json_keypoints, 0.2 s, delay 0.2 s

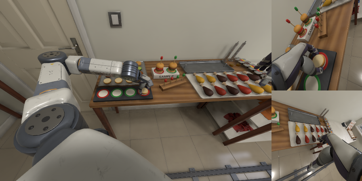R 614 -147 264, 0 0 -100, 100 0 0, 96, tips 15 -12 123, 21 106 124, 4 106 125, -13 107 122, -28 104 102. L 473 259 34, 0 0 -100, -100 7 0, 48, tips 15 -14 124, 23 -77 125, 6 -78 125, -10 -42 59, -21 -41 54. Base. Head 38 47. Camera 113 49 472, 54 42 -73, 61 -79 0
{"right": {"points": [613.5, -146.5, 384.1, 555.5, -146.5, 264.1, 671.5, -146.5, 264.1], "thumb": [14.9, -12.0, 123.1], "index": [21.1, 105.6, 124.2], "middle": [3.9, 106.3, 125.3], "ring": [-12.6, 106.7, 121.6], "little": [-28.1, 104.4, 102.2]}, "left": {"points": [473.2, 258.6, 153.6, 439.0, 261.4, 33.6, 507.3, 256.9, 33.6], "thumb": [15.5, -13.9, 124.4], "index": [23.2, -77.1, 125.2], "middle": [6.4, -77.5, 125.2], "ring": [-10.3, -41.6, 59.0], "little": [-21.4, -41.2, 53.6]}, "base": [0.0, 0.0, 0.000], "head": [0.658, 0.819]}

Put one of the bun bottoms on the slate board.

{"right": {"points": [613.5, -146.4, 384.2, 555.6, -146.4, 264.1, 671.6, -146.4, 264.2]}, "left": {"points": [472.7, 258.7, 154.2, 437.6, 261.4, 34.2, 507.9, 256.9, 34.2], "thumb": [15.4, -11.9, 124.4], "index": [23.2, -79.2, 125.2], "middle": [6.4, -80.0, 125.2], "ring": [-10.5, -42.0, 58.6], "little": [-20.9, -41.2, 53.6]}}
